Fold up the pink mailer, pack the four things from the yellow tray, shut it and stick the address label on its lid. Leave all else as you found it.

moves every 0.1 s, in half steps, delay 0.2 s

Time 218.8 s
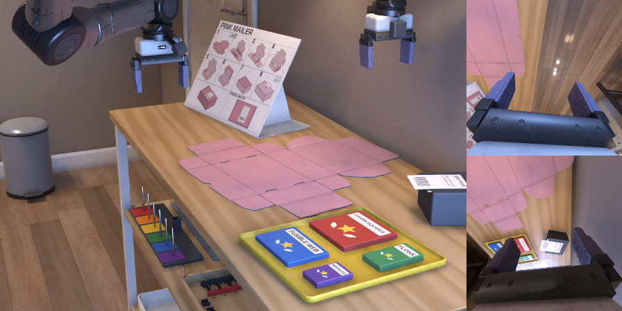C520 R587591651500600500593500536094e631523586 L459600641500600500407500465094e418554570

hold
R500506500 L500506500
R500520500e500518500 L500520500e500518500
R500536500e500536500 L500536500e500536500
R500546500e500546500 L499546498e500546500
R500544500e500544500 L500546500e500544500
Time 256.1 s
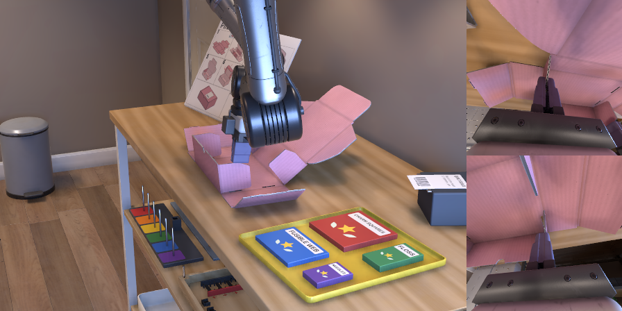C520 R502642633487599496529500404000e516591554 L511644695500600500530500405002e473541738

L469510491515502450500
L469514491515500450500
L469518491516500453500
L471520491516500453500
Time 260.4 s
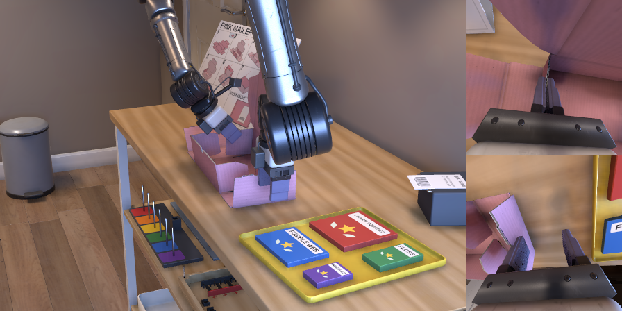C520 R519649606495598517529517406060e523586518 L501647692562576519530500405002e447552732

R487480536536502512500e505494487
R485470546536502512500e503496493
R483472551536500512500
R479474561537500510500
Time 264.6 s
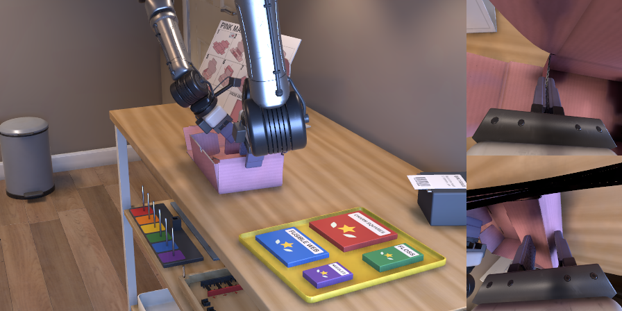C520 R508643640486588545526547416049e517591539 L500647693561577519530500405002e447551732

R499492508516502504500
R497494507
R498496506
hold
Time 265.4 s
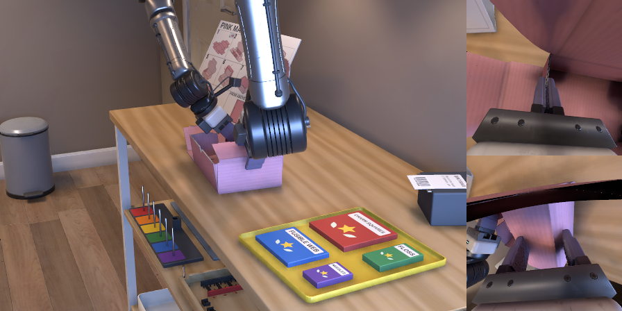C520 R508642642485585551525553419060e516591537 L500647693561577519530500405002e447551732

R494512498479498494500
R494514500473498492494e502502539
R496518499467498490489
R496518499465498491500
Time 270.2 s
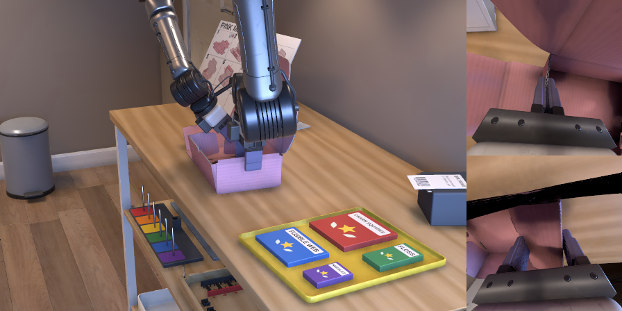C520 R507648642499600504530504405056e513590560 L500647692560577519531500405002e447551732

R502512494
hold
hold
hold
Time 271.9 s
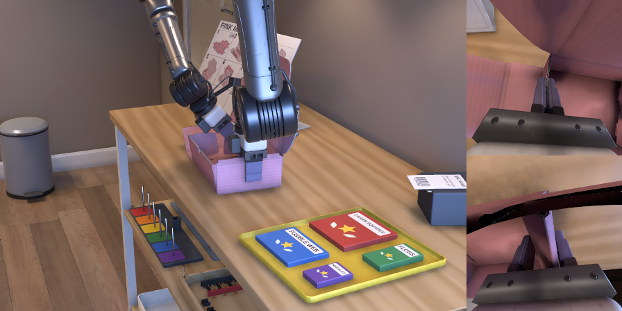C520 R508654639499600503529503404035e514590558 L500647692561577519529500404002e447551732

R505532482494500498490
R504530484496500499490
R503528486496500499490
R503526486496500499490
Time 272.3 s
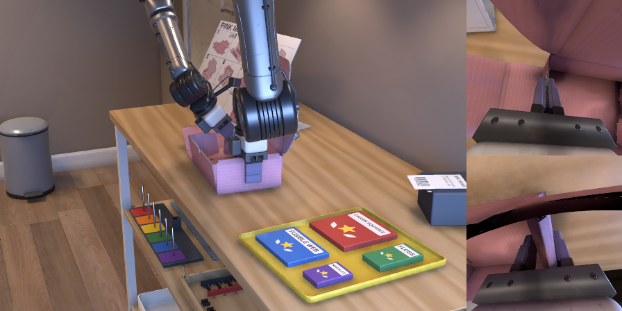C520 R509655639500600502529502404030e514590558 L500647692561577519530500405002e447551732

R502526488496500499490
R502524490496500499490
R502524490496500499490
R502524490496500499490
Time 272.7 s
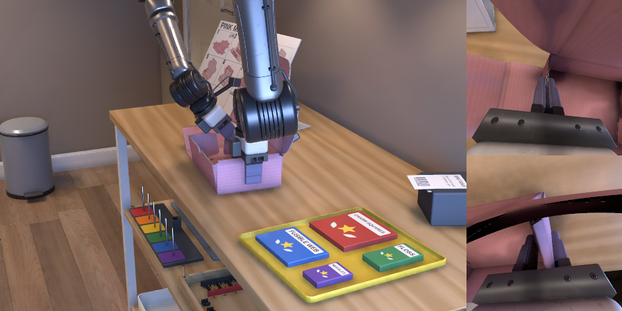C520 R509656638500600502529502404026e514590558 L500647692561577519530500405002e447551732

hold
hold
hold
hold
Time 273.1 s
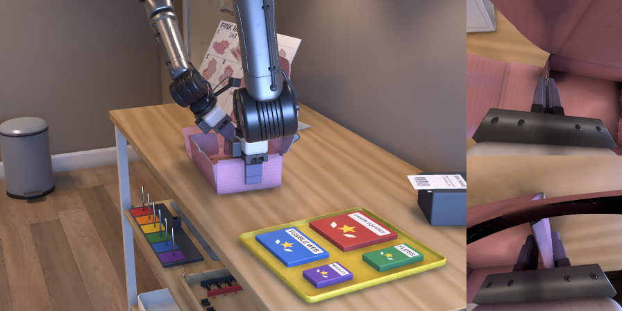C520 R509656638500600502529502404024e514590558 L500647692561577519530500405002e447551732

R501520492498500499490
R500520494
R500520494498500499490
R500520494498498499490
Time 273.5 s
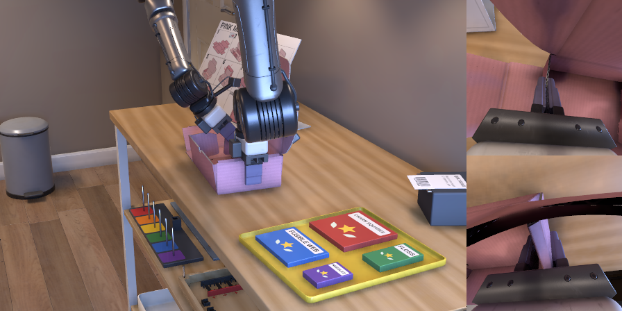C520 R509656638500600501529501404022e514590558 L500647692561577519530500405002e447551732

R500518496500498500490
hold
R499518497500500500491
R498518499500500500491
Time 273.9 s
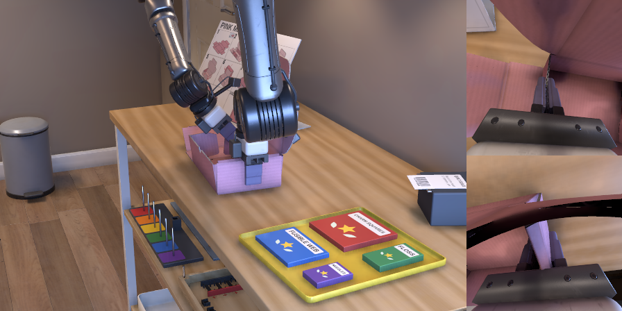C520 R509656637500600500529500404018e514590558 L500647692561577519530500405002e447551732

hold
hold
hold
R497518503502500501496
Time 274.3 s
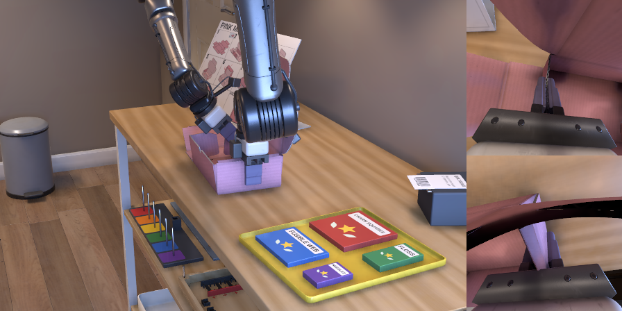C520 R509656637500600500529500404012e514590558 L500647692561577520531500405002e446551732

hold
R497516503502500501497
R495512507502500501523
R495504513
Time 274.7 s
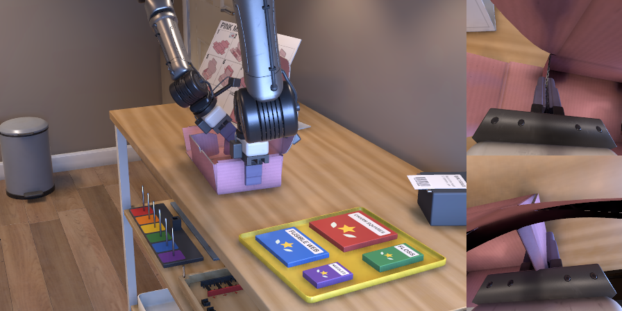C520 R509656636500600500529500404011e514590558 L500647692561577520531500405002e446551732

R494500515
R495504513502498501500
R497508507
R497514501
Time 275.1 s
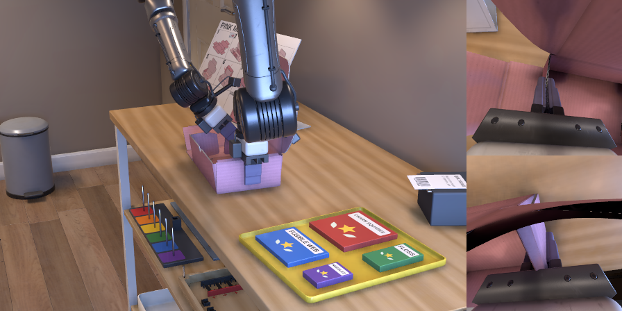C520 R509656638500600500529500404021e514590559 L500647693561577520531500405002e446551732

R498516499500500500494
R498516499
R499516497498500499480
R501516492
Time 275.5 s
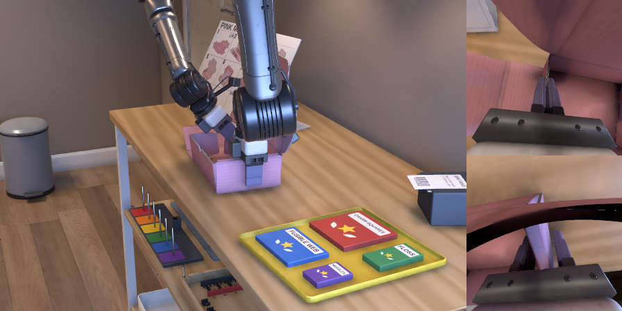C520 R509656639500600501529501404034e514590559 L500647693561577520531500405002e446551732

R502516488498500499474
R504516484
R504516484
hold
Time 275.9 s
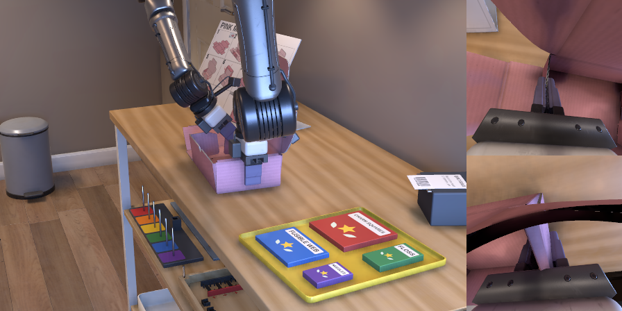C520 R509657638500600500529500404012e514590558 L500647693561576520531500405002e446551732

hold
hold
R501516492500498500497 L501504492499504504500
L501504487497508507514
L501504485
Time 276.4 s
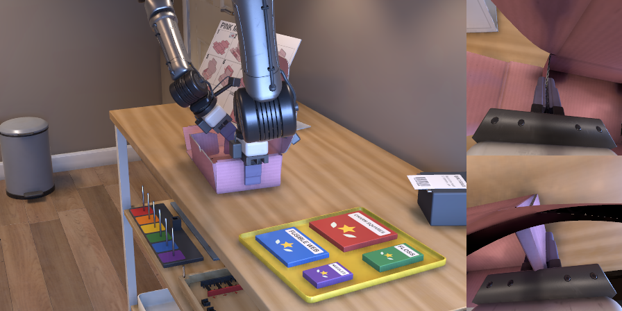C520 R509657637500600500529500404009e514590558 L500647693561577520531500405002e447551732

L499506485
hold
hold
hold
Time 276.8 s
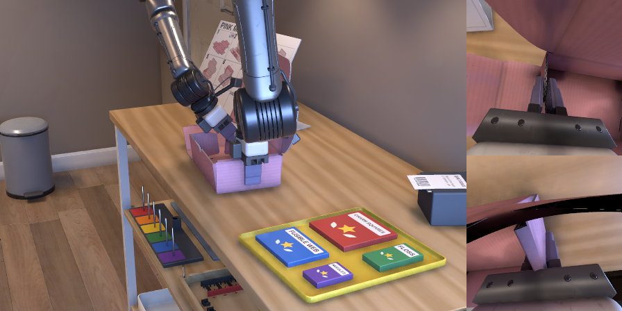C520 R509657637500600500529500404009e514591558 L500648691559579517528500404016e447551732

L496496499500502500540
L475470497500502500540
L451444501499500502535
L441450525496498511500
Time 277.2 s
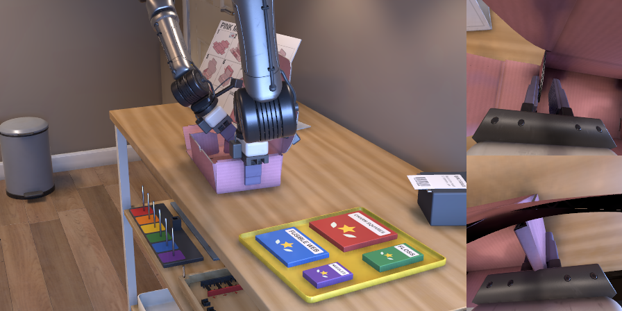C520 R509657637500600501529501404009e514591558 L500647691560579517527500404029e446549733

L449472551494500521500
L455490568492500527500
L455498573491500531500
L456498575490500533500
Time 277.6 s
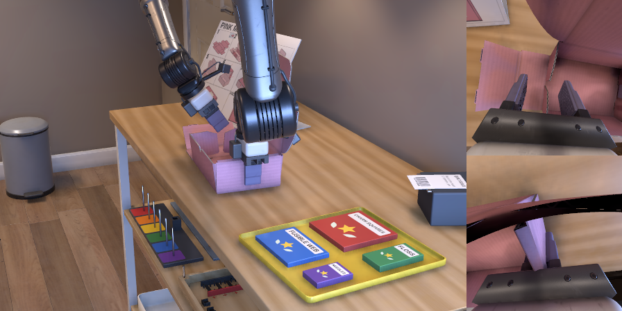C520 R509657637500600501529501404009e514591558 L488638698551585515527500404060e440535740

L456498575491500535500
L457498574491500535500
L458500572490500533500
L460512571490500532500
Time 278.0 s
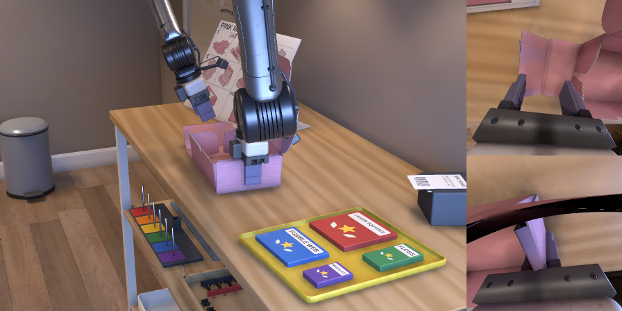C520 R509657637500600501529501404009e514591558 L479638715528596508527500404060e438522744

L464526568490500532500
L472548558493500525500
L480562546496500516500
L488546525499500508500
